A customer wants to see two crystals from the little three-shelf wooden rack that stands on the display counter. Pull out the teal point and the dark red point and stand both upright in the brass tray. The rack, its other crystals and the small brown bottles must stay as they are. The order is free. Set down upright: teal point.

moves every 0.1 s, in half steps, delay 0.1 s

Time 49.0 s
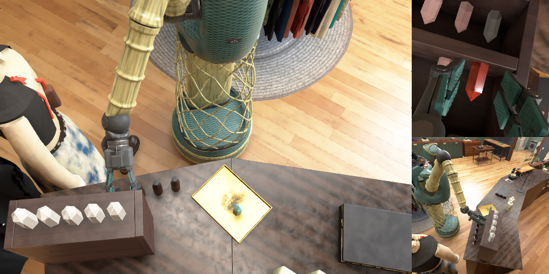C564 R443788337507550414600500508054e479669456

R504506451e496518474
R506506449e495520473
R504504456499500501500e496518474
R503502468
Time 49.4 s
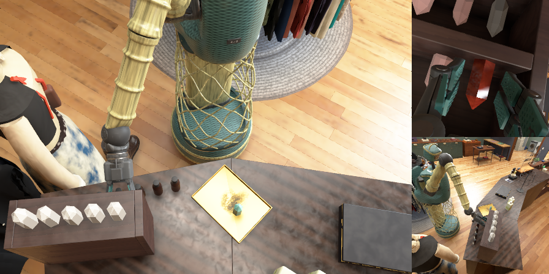C564 R443790327507550414600500508054e478673450

R502500482
R503500492500500500467
R502498496
hold
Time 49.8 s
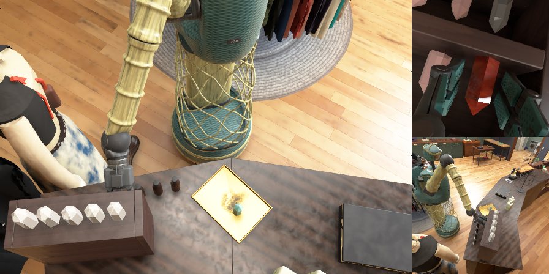C564 R444790324507550414600500509040e478675449

hold
R501500499
hold
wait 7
R501494513
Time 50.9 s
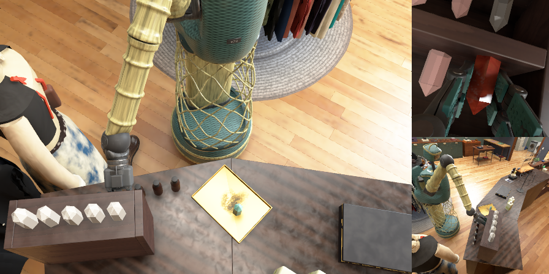C564 R444790323507550414600500508028e478675448

R500488527
R497486551e502476533
R499488571e503470543
R512488583500496500500e508468549
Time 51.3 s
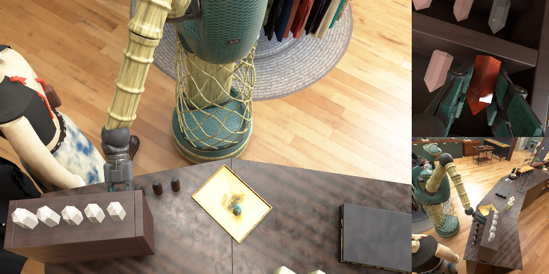C564 R443788331507550414600500508028e479670455

R532490581501492501500e514466552
R565494555501484501500e516476539
R593502527500478500500e517488522
R607510512500476500500e519496510
